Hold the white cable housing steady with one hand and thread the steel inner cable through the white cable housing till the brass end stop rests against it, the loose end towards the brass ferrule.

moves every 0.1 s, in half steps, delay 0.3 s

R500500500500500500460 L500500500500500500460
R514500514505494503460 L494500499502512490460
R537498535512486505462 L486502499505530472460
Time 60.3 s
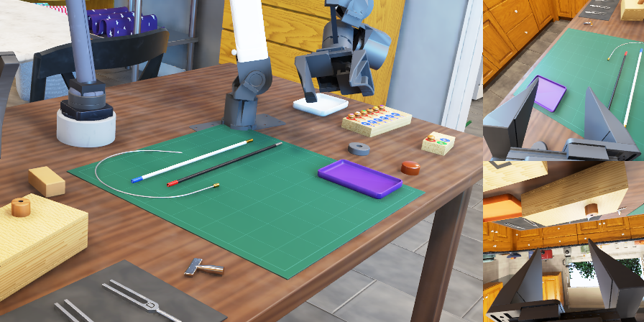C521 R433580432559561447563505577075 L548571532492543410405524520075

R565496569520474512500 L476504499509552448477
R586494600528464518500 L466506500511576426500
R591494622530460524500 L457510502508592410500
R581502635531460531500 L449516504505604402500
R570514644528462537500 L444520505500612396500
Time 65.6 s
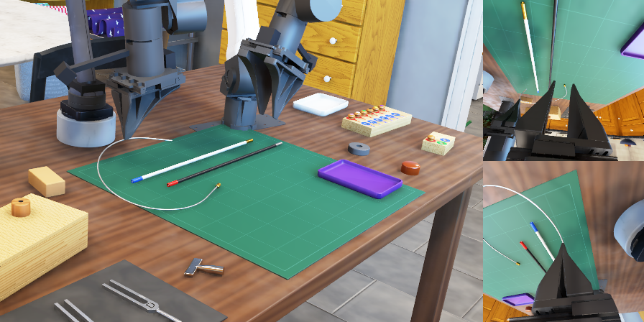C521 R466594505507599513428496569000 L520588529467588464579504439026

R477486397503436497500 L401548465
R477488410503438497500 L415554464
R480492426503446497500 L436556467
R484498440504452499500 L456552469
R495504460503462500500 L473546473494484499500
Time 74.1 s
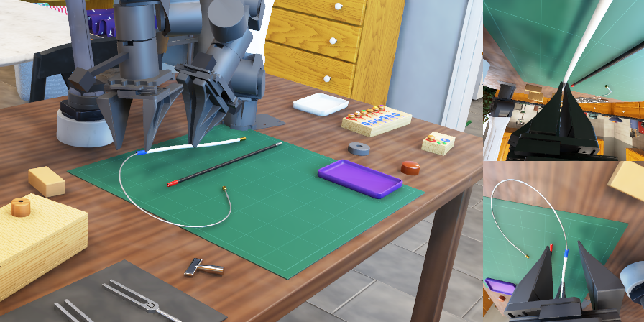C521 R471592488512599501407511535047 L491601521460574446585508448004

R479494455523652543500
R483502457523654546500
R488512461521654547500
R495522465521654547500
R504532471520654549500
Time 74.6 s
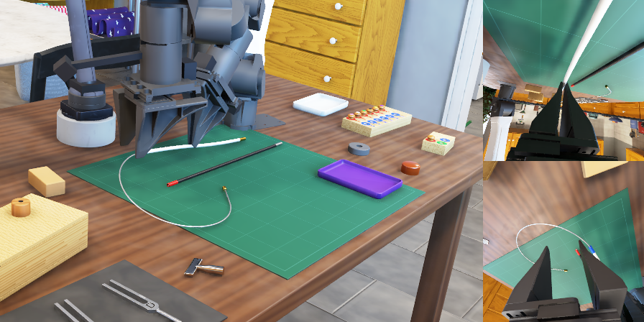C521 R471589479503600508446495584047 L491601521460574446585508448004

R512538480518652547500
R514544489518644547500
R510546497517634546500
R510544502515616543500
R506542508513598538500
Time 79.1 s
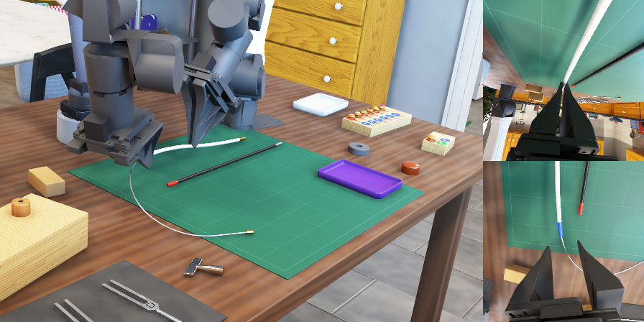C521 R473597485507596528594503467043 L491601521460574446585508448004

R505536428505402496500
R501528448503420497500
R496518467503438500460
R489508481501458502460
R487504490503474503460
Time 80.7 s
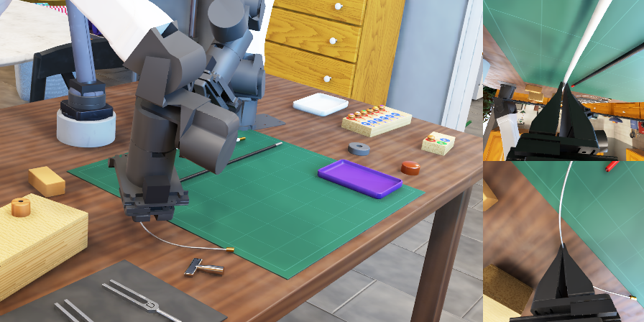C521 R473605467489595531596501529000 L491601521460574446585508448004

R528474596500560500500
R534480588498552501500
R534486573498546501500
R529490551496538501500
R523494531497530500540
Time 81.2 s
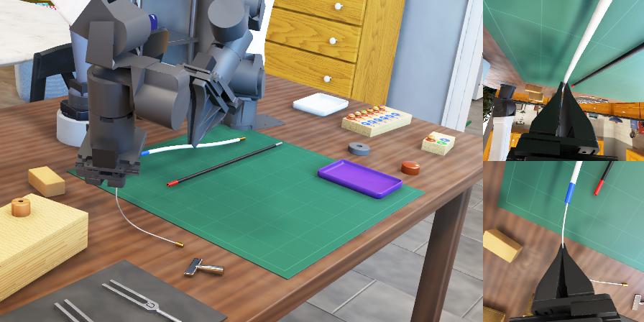C521 R469600481501595530600502492000 L491601521460574446585508448004

R517496514497522500500
hold
hold
hold
R501496502
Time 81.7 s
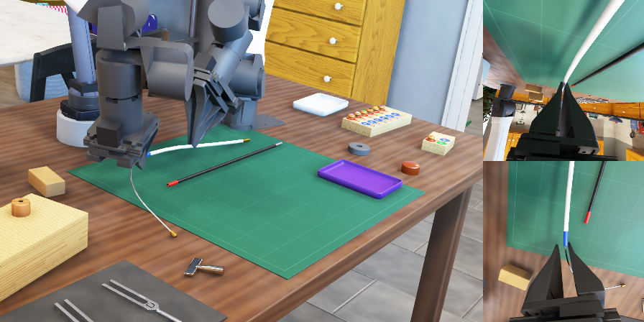C521 R473598491504596528597503474026 L491601521460574446585508448004

hold
hold
R497496474500480497503
R495498444503456497500
R502508405505426496500
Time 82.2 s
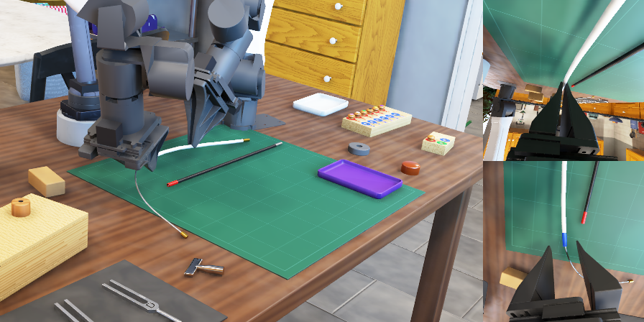C521 R474598491505596528596504471040 L491601521460574446585508448004

R513522380503402495500
R516532385505388493500
R513536403505386496500
R505530434504402499500
R497520459504424502460
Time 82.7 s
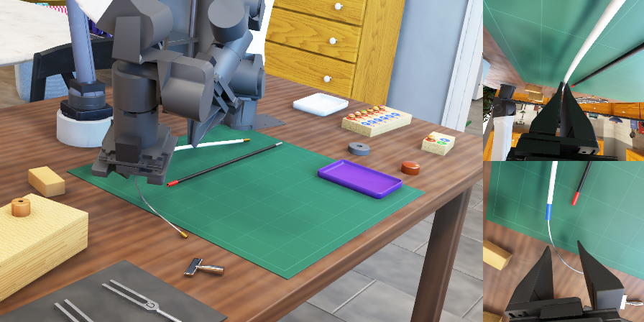C521 R477599480501596529599502489043 L491601521460574446585508448004

R485510479504450505460
R481504490502470506470
R483502496502482506500
R487502497501494504500
R487496503503514503500
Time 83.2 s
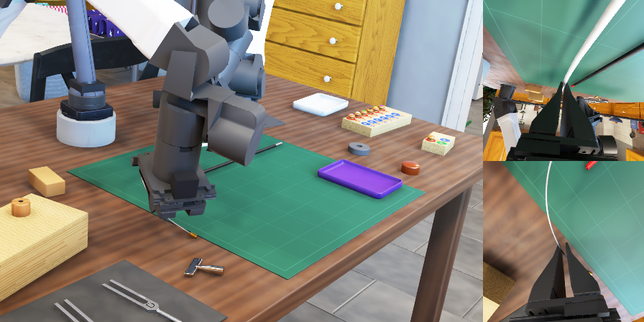C521 R482604467490596527591498540000 L491601521460574446585508448004

R479490509504536499500
R467484522504560499500
R464472535503578497500
R478462552499584496500
R498464569498580494500
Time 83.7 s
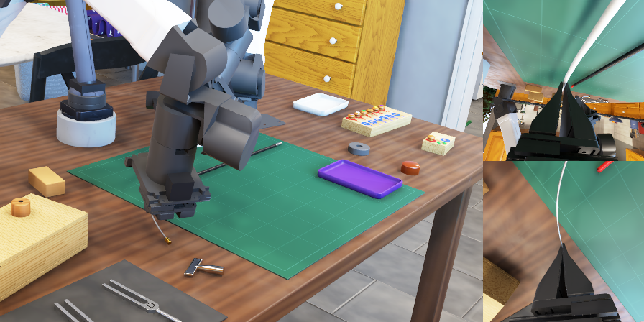C521 R478605467488595529592500539000 L491601521460574446585508448004

R511468582499572496500
R523474593499564498500
R530478589499554498500
R531482575497546500500
R528488555497538500500
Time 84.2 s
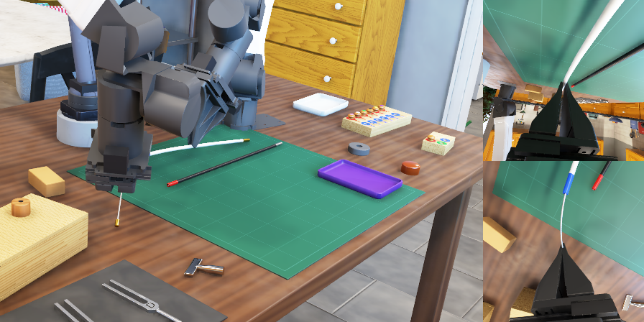C521 R470600475498595530600501502000 L491601521460574446585508448004

R522492533500528500540
R515494518499520498500
R509494508499514498500
hold
hold
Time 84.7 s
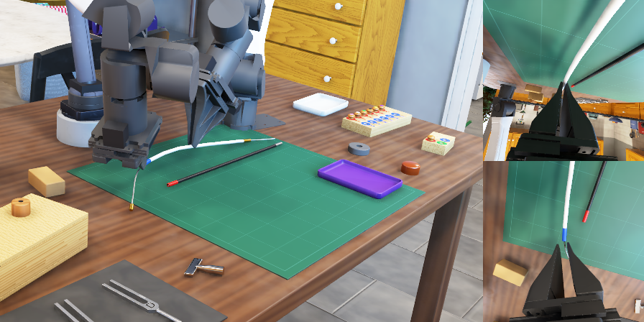C521 R474598490503596528598503480024 L491601521460574446585508448004

hold
R500496503
R499498498497498497500
R500506474497482497503
R498518447496464498500
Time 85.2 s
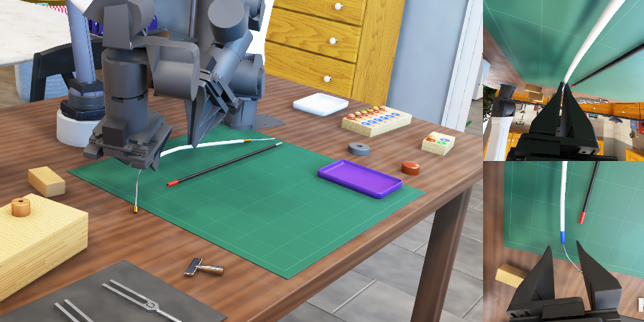C521 R475598490504596528597503475040 L491601521460574446585508448004

R501532423493446498500
R505546412493438498500
R500544428493440498500
R493532451493448498460
R491516471496462498460
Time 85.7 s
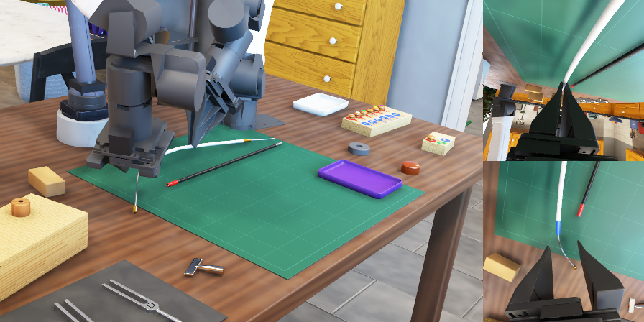C521 R475599485502596528599502484043 L491601521460574446585508448004

R494506484497474500470
hold
R496502495
R487492516503500503500
R481480539505508503500
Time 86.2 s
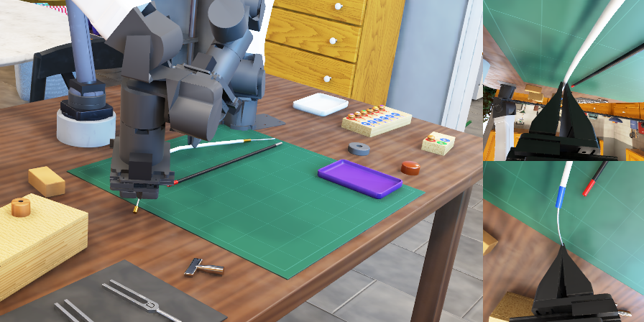C521 R476604476497597525599500510000 L491601521460574446585508448004

R485468560507520502500
R489456574508532501500
R501452577509542498500
R511458569509550498500
R512472552509546498500
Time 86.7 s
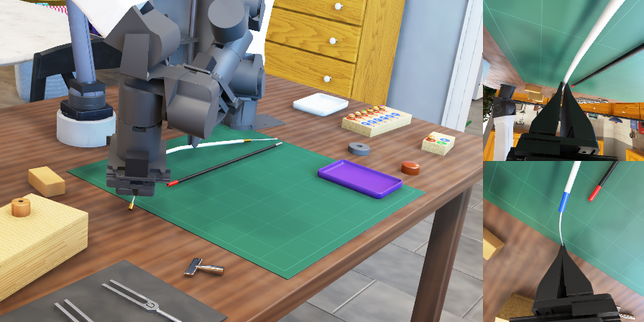C521 R473603480496597526600502509000 L491601521460574446585508448004

R513484538508538501540
hold
R515490518507516496500
hold
hold
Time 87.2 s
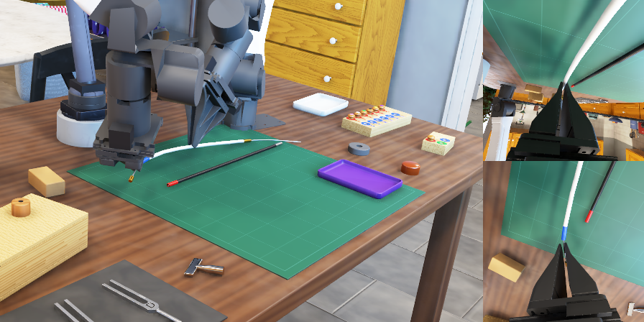C521 R473598489501596528599503488016 L491601521460574446585508448004

hold
hold
hold
R495494488508504494494
R489496468516508492500
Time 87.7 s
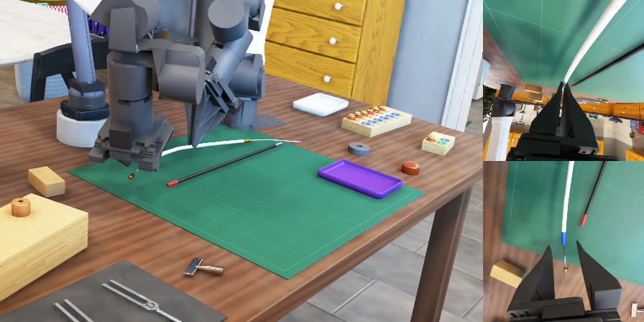C521 R475598490503596529598503483040 L491601521460574446585508448004

R483506449525514492500
R481514440528518493500
R484514453526514491500
R490510475524508491500
R495508491
R500506500513500494500
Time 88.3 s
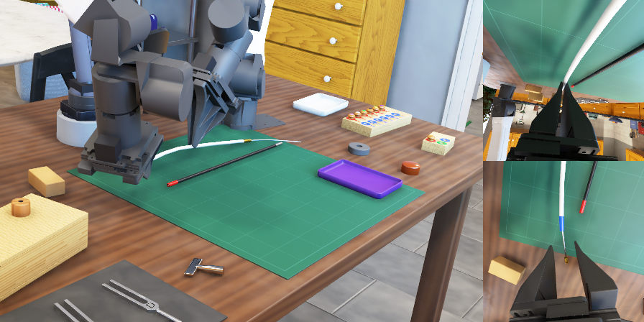C521 R473600483505593536597504475034 L491601521460574446585508448004

R501506504510498497500
hold
hold
R497508503506500501466
hold
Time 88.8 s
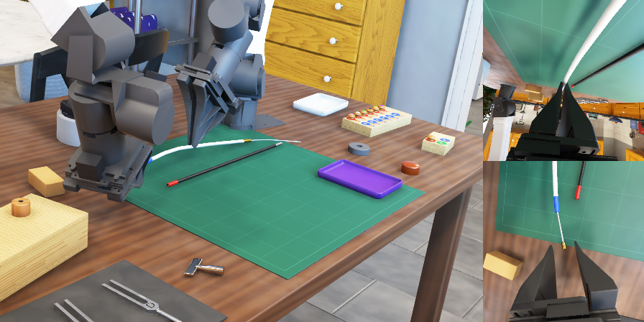C521 R472600479510590542596502471034 L491601521460574446585508448004

hold
hold
R498506504503500500500
R506496513499500498500
R516484526493500498500
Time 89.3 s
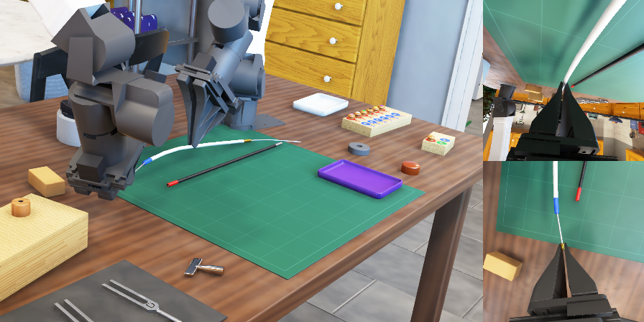C521 R472600479511589544596502472005 L491601521460574446585508448004

R527476542490500498500
R535472554489500496500
R538470549488502495500
R536474537
R528480521
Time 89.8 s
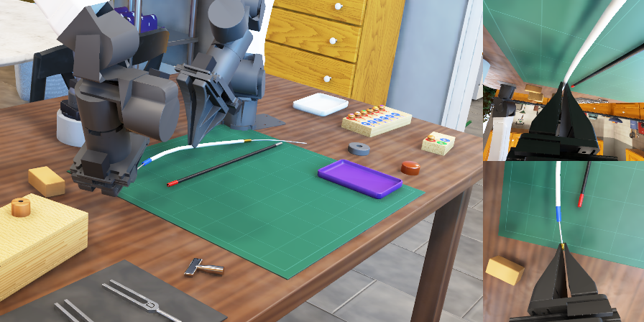C521 R473600484509590543596503473004 L491601521460574446585508448004

R522484511
hold
R519480507498502491522
hold
hold
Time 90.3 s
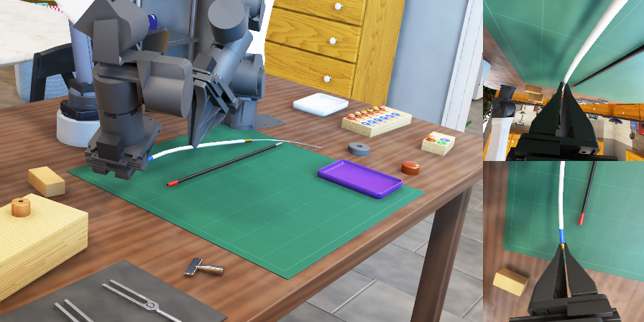C521 R475598490508592539596503472004 L491601522460574447585508448004

hold
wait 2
R506474485499500493514 L501502494505500496500
R492466468 L502508496514502491500
R477450454498498494500 L503514495521502485500
R464434447 L504512492523500484500
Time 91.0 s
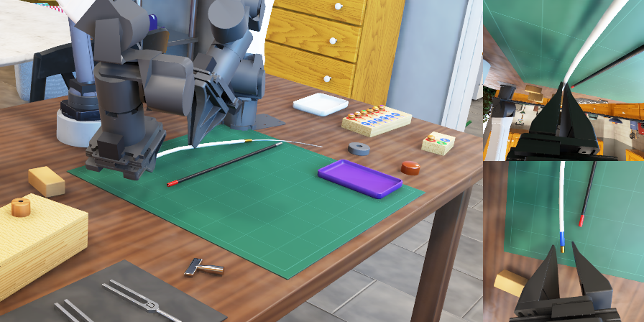C521 R475598490508592539596504472026 L491601522460574446585508448004

R457426458496496495500 L502510493522502482500
R453424469 L503512497522500482500
R453432484497494500500 L504514499520500483500
R457442492 L504512502517498486500
R465454495 L506512501511498491500
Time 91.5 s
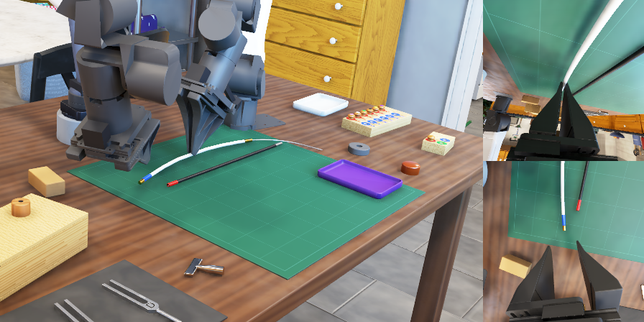C521 R472593483510592538595502470040 L491604521464582456585509448004

R472466497 L505514503
L505512503
L505514506503498497515
L505512506
R499486493 L504506505503498497521
